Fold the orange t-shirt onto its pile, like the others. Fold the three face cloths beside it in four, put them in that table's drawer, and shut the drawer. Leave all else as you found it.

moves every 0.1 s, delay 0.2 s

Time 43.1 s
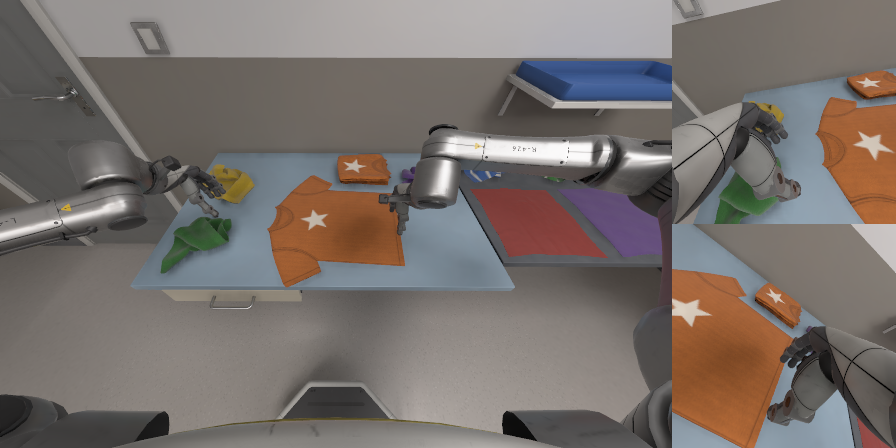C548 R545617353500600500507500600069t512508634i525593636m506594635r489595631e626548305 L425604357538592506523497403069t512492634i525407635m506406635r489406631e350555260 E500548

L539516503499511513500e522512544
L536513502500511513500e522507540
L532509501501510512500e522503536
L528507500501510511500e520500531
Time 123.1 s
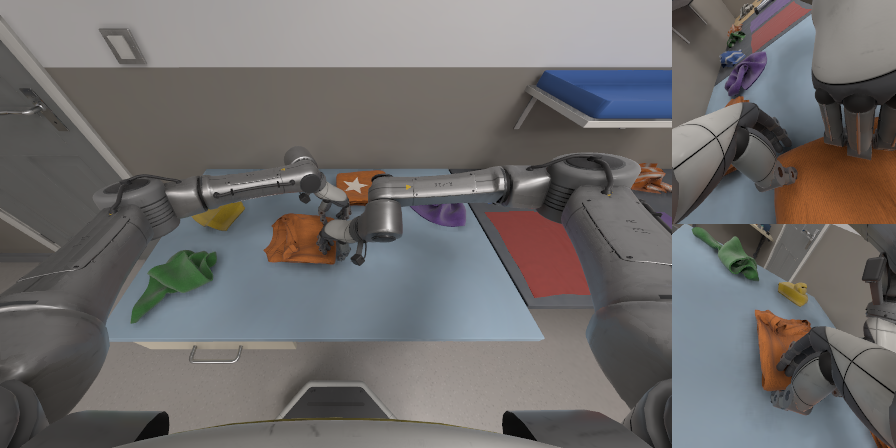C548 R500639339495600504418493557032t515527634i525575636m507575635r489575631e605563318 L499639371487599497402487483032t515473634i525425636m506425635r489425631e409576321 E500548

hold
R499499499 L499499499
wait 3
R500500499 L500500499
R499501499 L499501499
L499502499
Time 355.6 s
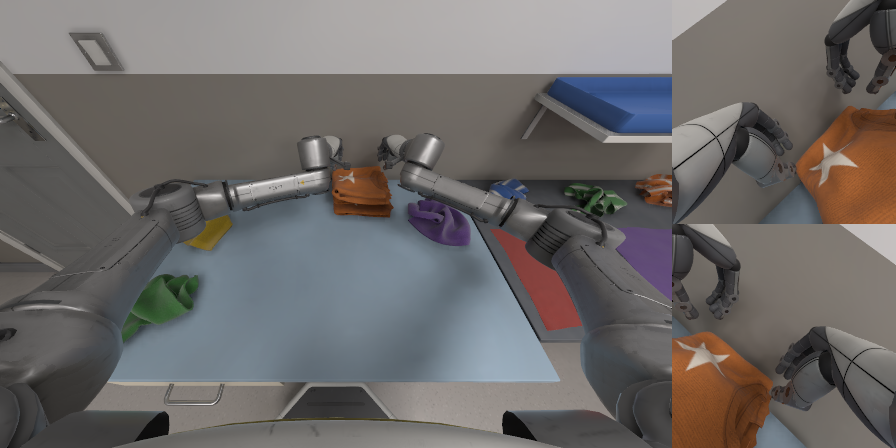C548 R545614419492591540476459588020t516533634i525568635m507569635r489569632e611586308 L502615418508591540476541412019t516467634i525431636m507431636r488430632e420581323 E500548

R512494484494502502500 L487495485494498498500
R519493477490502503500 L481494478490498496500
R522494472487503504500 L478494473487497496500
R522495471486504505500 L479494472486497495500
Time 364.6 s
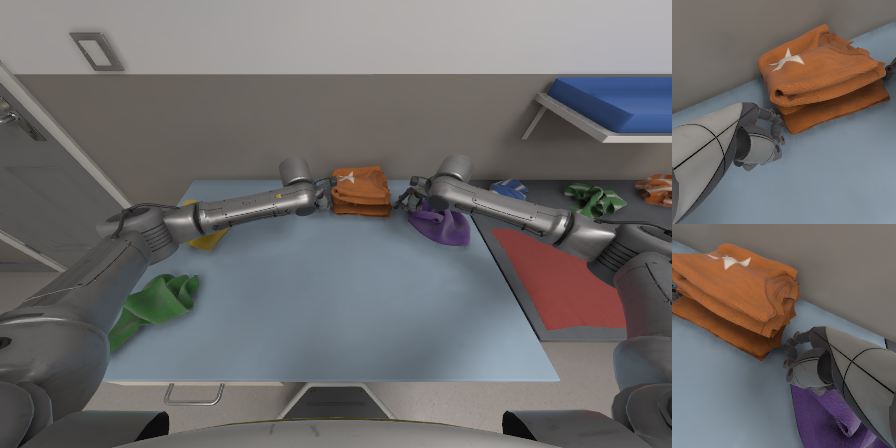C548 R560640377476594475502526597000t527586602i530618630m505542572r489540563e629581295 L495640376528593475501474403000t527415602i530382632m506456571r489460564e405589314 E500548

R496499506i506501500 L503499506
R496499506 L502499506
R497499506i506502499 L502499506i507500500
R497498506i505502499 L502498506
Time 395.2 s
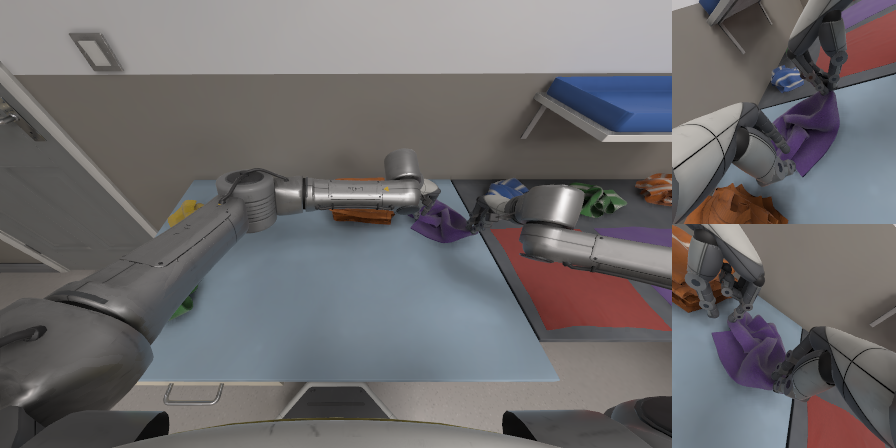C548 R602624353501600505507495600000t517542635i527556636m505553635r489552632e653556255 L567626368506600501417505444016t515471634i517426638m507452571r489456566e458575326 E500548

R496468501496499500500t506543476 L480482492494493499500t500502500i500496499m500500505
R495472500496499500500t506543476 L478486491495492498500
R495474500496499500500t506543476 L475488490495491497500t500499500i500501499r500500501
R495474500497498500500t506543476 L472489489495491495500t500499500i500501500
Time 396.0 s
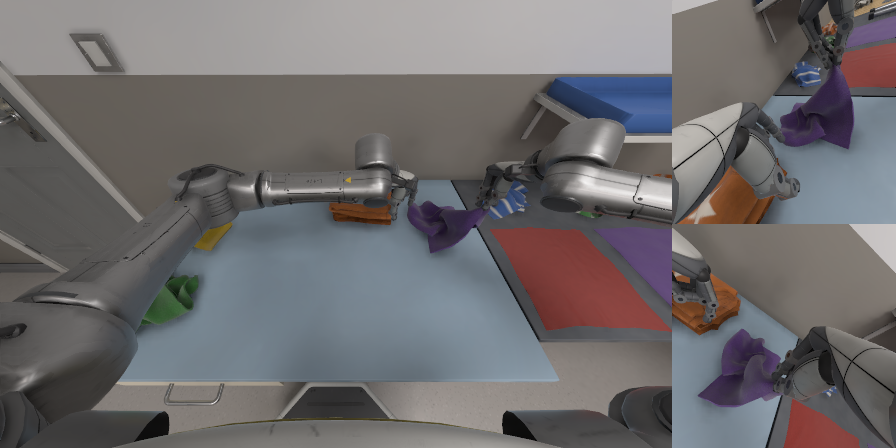C548 R599600353500600494503506600000t517542635i527556636m505553635r489552631e652543259 L547614359517598488434502425040t512488634i516410636m507453580r489457571e434576327 E500548

R493479499496499500500t506543476 L467494485494491494500t500499500i500501499e466510491
R492479498496498500500t506543476 L468496485494491495500e468509490
R492479497496498500500t506543476 L470498486495490494500e469512488
R491478497496498500500t506543476e495494512 L470499486495490492500
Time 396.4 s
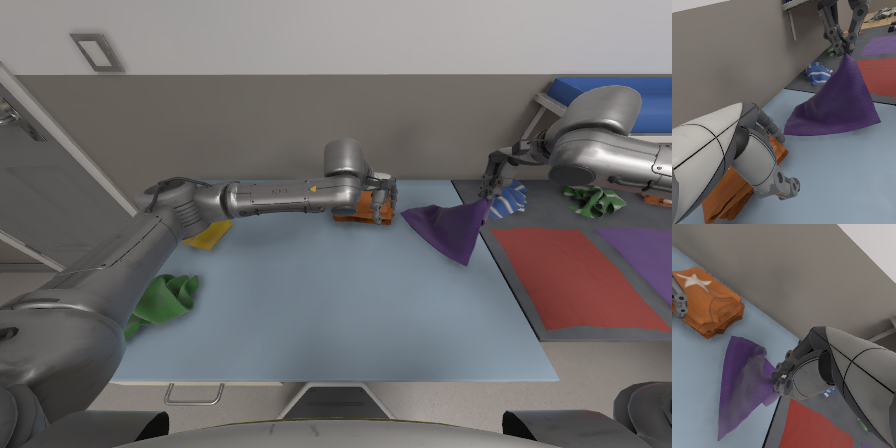C548 R597593353500599489501511599000t517542635i527556636m505553635r489552631e652541261 L535611354526595485444502417039t512488634i517411635m507453580r489457571e423580324 E500548

R490478497496498500500t506543476e495494512 L470500486495490490500
R488477496495498499500t506543476 L471500485495490489500
R487479494495499499500t506543476 L472501485495489489500
R486479494496499500500t506543476 L472501486495489489500
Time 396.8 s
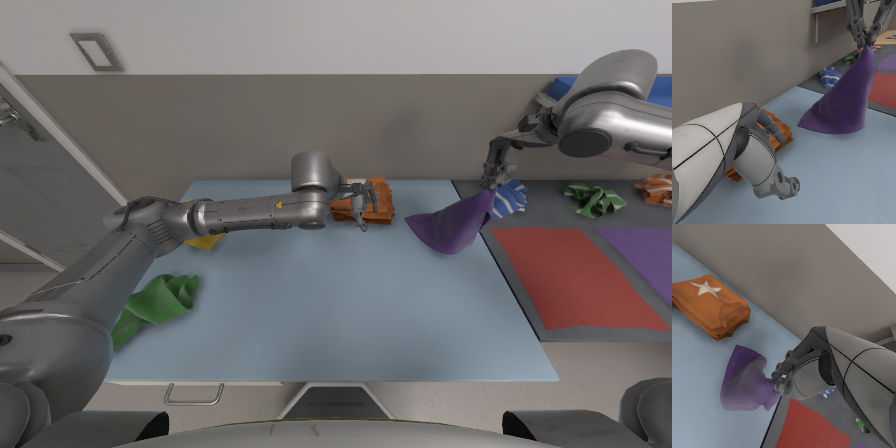C548 R593583351501598482498518598000t517542635i527556636m505553635r489552631e650537266 L522611348542589483459502409039t512487634i517411635m507453580r489457571e405589315 E500548

R486480493496498500500t506543476 L474501487496489489500
R484480492495498500500t506543476 L476501488496490488500
R482481490495498500500t506543476 L478502488496491488500
R480483489495498500500t506542476 L479503490497492487500
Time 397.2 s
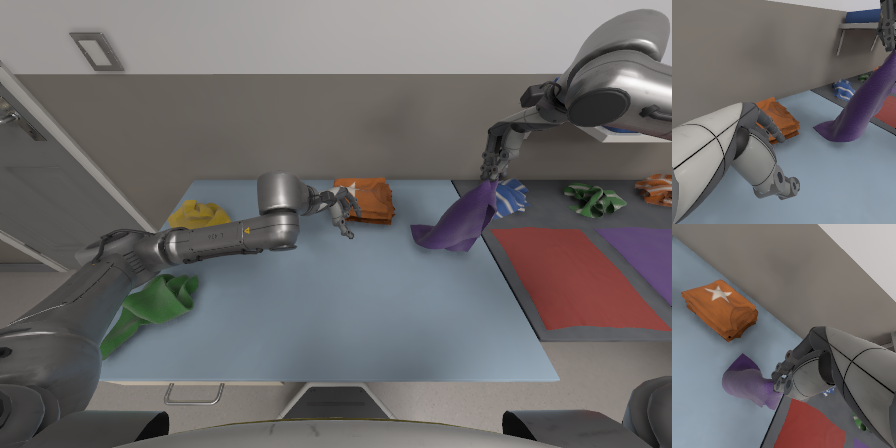C548 R588575349501597477496523597000t517543635i527556636m505553635r489552631e648536270 L513611343557581486473502404039t512487634i517411635m507453580r489457571e396597305 E500548

R478484486495498499500t506542476 L481504490497493486500
R475484484495498499500t506542476 L483507491498493486500
R476486484496498500500t506542476 L486507492498494487500
R481490486497498500500t506542476 L490506494499496490500
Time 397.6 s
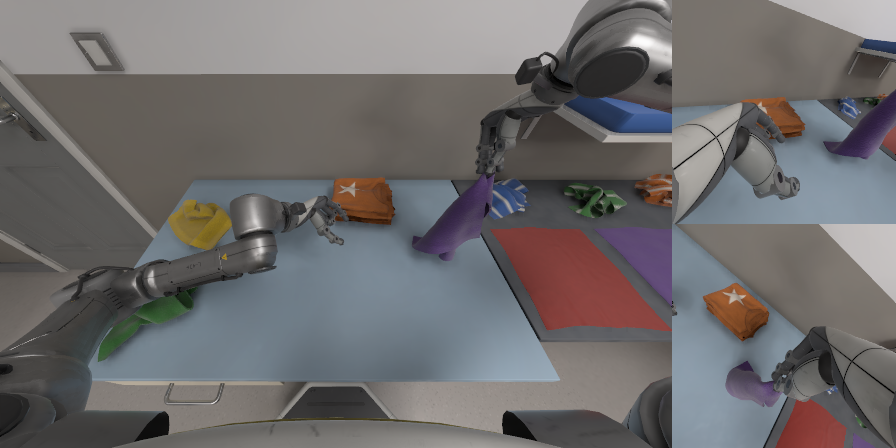C548 R580568344503595470494530595000t517543635i527555636m505553635r489552631e645534276 L505612339573568489485501401039t512487634i517411635m507453580r489457571e387608290 E500548

R488494490497499500500t506542476 L494504497499497493500
Rt506542476
Rt506542476 L500500499
Rt506542476
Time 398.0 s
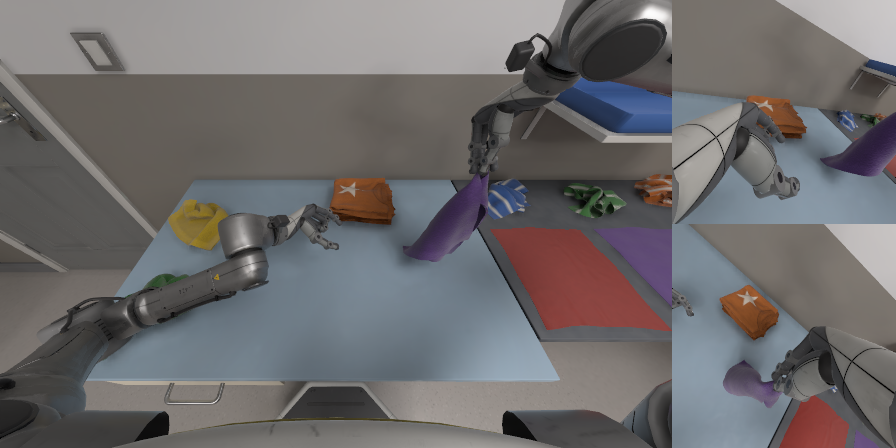C548 R573565339503594466492534594000t517543635i527555636m505553635r489552631e643532281 L502614338582557493491500400039t512487634i517411635m507453580r489457571e385617277 E500548

Rt506542476
Rt506542476
Rt506542476
Rt506542476
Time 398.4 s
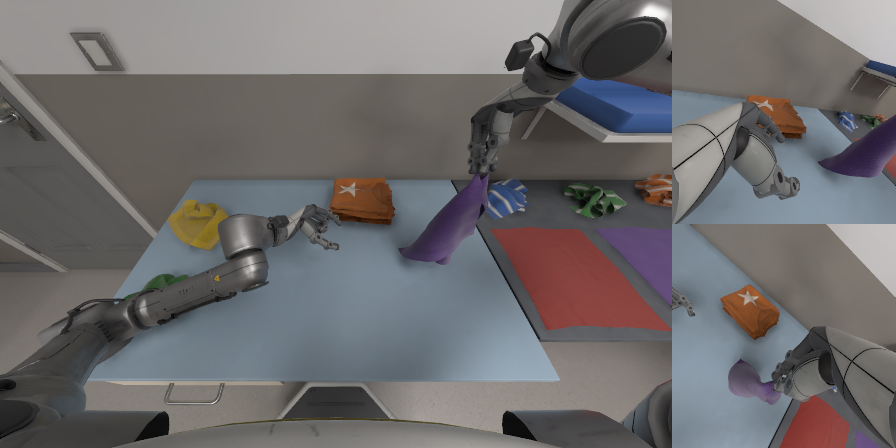C548 R573565339503594466492535593000t517543635i527555636m505553635r489552631e642532281 L502614338582557493491500400039t512487634i517411635m507453580r489457571e385617277 E500548

Rt506542476
Rt506542476
Rt506542476
Rt506542476 Lt499503501i501495501m499500507r500500502
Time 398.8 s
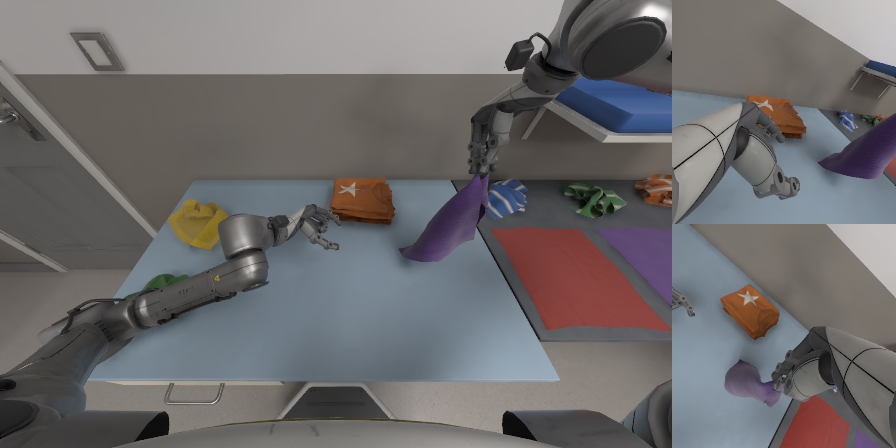C548 R573565339503594466492535593000t517543635i527555636m505553635r489552631e642532281 L502614338582557493491500400039t512487634i517411635m507453580r489457571e385617277 E500548

Rt506542476 Lt498511502i504489502m499494527r499501519
Rt506542476 Lt497518500i506481501m498468548r498484546
Rt506542476 Lt497519498i506482499m501442546r498450556
Rt506542476 Li503489498m501443527r500435540
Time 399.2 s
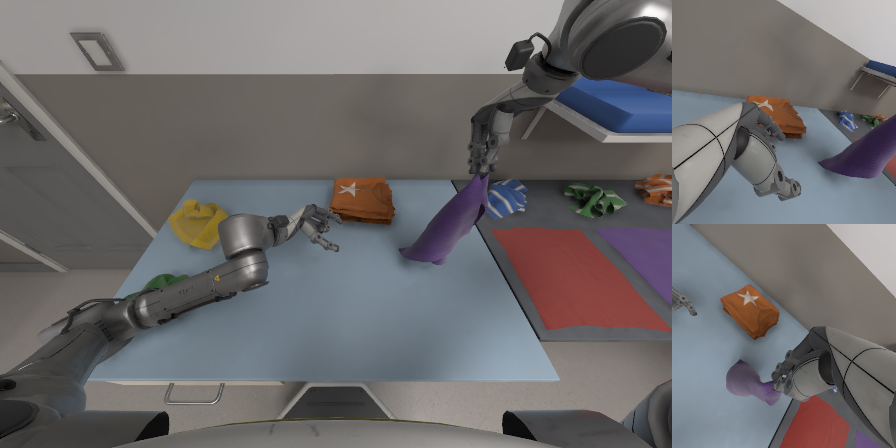C548 R573565339503594466492535593000t517543635i527555636m505553635r489552631e642532281 L502614338582557493491500400051t511494635i519403637m505452598r489459583e385617277 E500548

Rt506542476 Li503495499m501467508r501446514
Rt506542476 Lm500485500r502475500
Rt506542476 Lr501489498
Rt506542476
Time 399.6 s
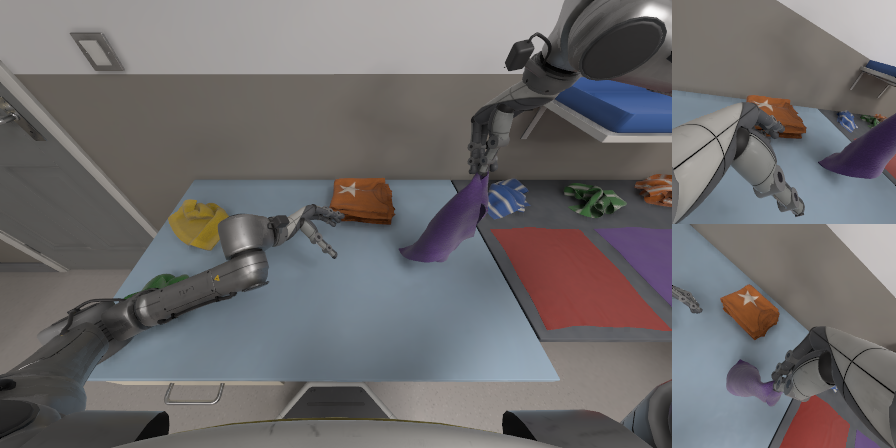C548 R573565339503594466492535593000t517543635i527555636m505553635r489552631e642532281 L502614338582557493491500400103t509510633i524389635m506392636r488393632e385617277 E500548

Rt506542476
Rt506542476
Rt506542476
Rt506542476
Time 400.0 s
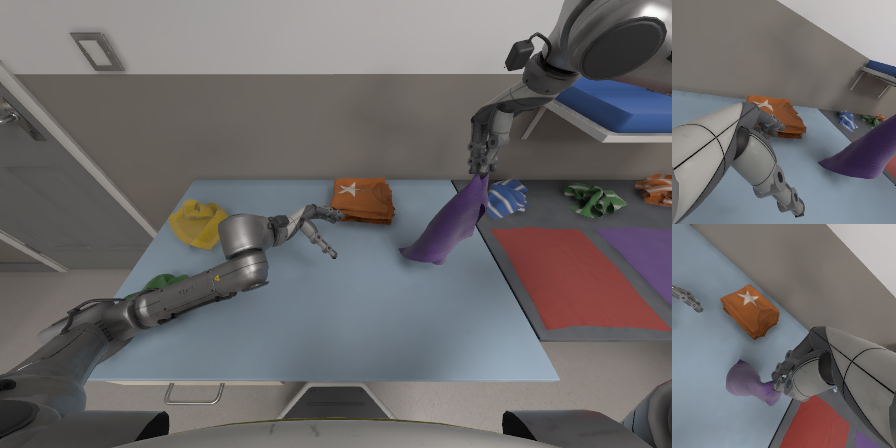C548 R573565339503594466492535593000t517543635i527555636m505553635r489552631e642532281 L502614338582557493491500400104t509510633i525387635m506388635r489387631e385617277 E500548

Rt506542476
Rt506542476
Rt506542476
Rt506542476
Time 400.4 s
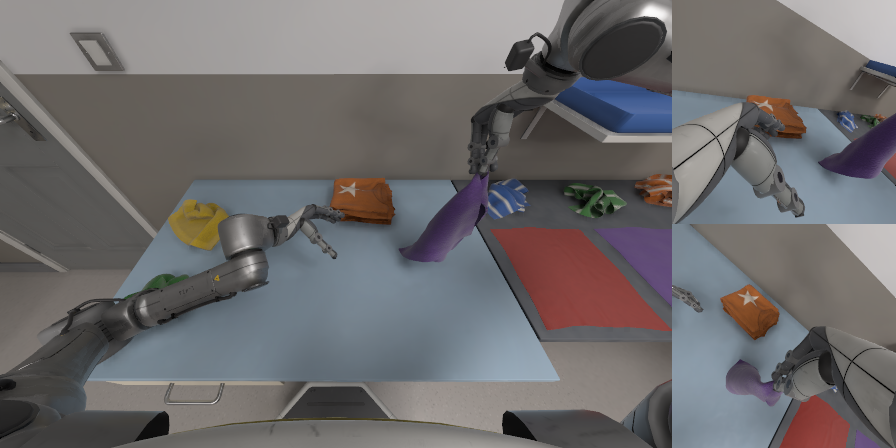C548 R573565339503594466492535593000t517543635i527555636m505553635r489552631e642532281 L502614338582557493491500400104t509510633i525387635m506388635r489387631e385617277 E500548

Rt506542476
Rt506542476
Rt506542476
Rt506542476
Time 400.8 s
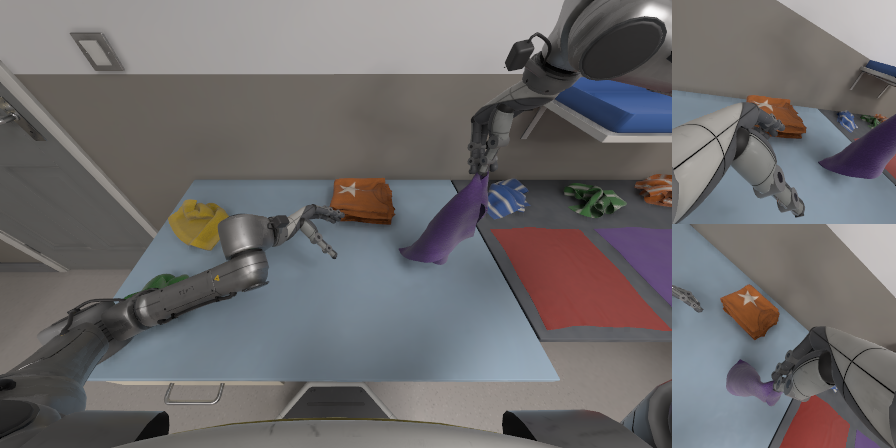C548 R573565339503594466492535593000t517543635i527555636m505553635r489552631e642532281 L502614338582557493491500400104t509510633i525387635m506388635r489387631e385617277 E500548

Rt506542476
Rt506542476
Rt506542476
Rt506542476
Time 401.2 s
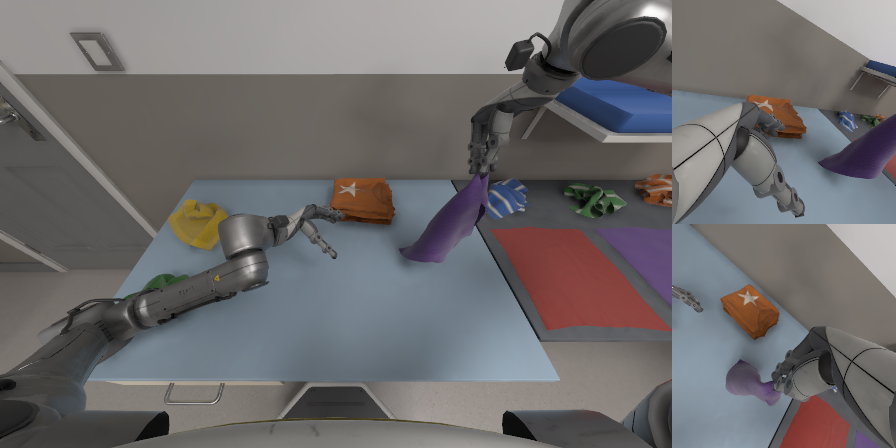C548 R573565339503594466492535593000t517543635i527555636m505553635r489552631e642532281 L502614338582557493491500400104t509510633i525387635m506388635r489387631e385617277 E500548

Rt506542476
Rt506542476
Rt506542476
Rt506542476
